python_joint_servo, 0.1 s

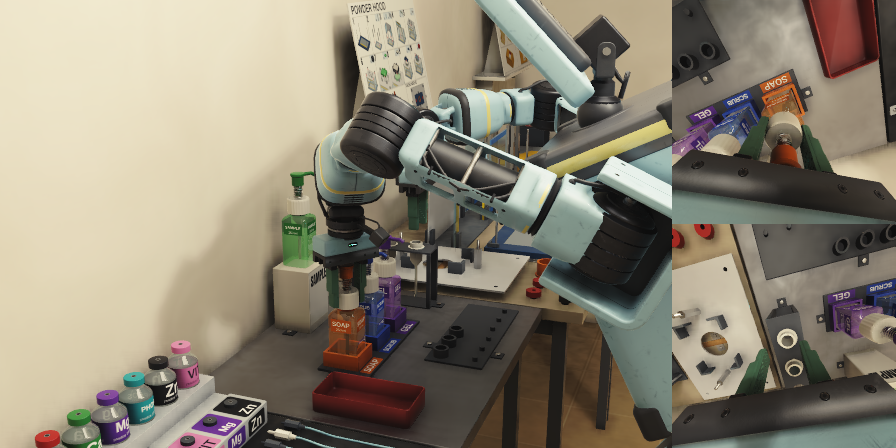R joints 134 54 -106 101 -81 86 -134, 512 -305 964, -1 0 -100, 1 100 0, 43. L joints 141 7 -129 85 122 -60 24, 531 40 912, 0 0 -100, 59 81 0, 43. Torso joints 404. Base. Camera -62 1424 1491, 39 -88 -28, -92 -40 -2
right.servo_j([2.332, 0.937, -1.858, 1.762, -1.405, 1.496, -2.342])
right.gripper.move(0.043)
left.servo_j([2.469, 0.117, -2.251, 1.481, 2.131, -1.055, 0.427])
left.gripper.move(0.043)
torso.move(0.404)
base.move(0.000, 0.000, 0.000)

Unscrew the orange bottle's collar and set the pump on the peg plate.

right.servo_j([2.331, 0.937, -1.858, 1.762, -1.406, 1.495, -2.342])
left.servo_j([2.514, 0.087, -2.318, 1.492, 2.202, -0.995, 0.876])
left.gripper.move(0.033)
